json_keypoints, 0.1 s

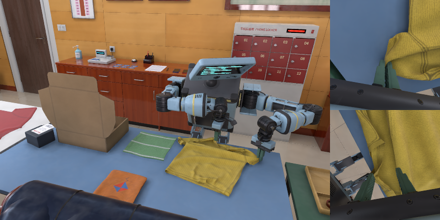R 371 89 855, -20 0 -98, 97 -15 -20, 49. L 408 328 781, 0 0 -100, -57 -82 -1, 4. Base. Camera 1572 163 1536, -87 -28 -41, -32 95 1
{"right": {"points": [395.3, 88.8, 972.5, 338.0, 94.1, 861.8, 404.6, 84.0, 848.1]}, "left": {"points": [407.1, 327.2, 900.9, 400.8, 317.9, 780.8, 414.4, 337.4, 780.9]}, "base": [0.0, 0.0, 0.000]}

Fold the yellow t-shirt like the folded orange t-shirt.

{"right": {"points": [394.8, 100.5, 955.7, 341.3, 110.6, 844.1, 403.1, 101.3, 831.8]}, "left": {"points": [407.2, 327.4, 900.7, 402.0, 319.6, 780.6, 413.3, 336.0, 780.7]}, "base": [0.1, 0.0, 0.000]}
